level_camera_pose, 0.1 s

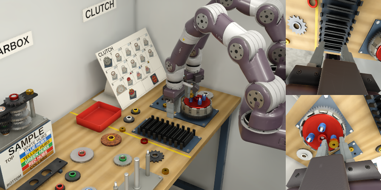R 222 903 1588, 0 100 0, -88 0 -48, 32. L 128 884 1401, 1 100 0, 54 0 84, 45. Base. Camera 1019, 0 50 87, 100 0 0
R555726647500600500412500452032 L532721600501600500554500584045 B500500500

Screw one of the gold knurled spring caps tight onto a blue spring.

R555726647500600500419500441032
